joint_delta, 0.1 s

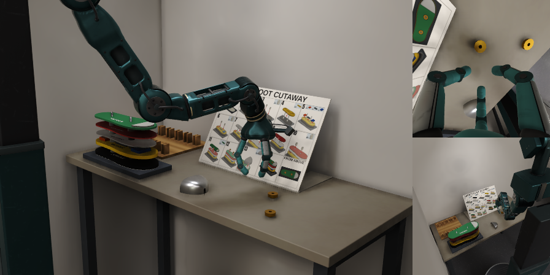R joints 16 25 77 12 -73 145, 541 -133 137, -13 -14 -98, -95 -27 16, 46, tips 0 -31 152, 28 16 153, -27 16 153. Torso joints 756. Base. Camera -418 -1321 662, 53 80 -27, 84 -55 0

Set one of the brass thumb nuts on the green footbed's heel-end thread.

R571522416572604500499t500500500i500500500m500500500 B500500500
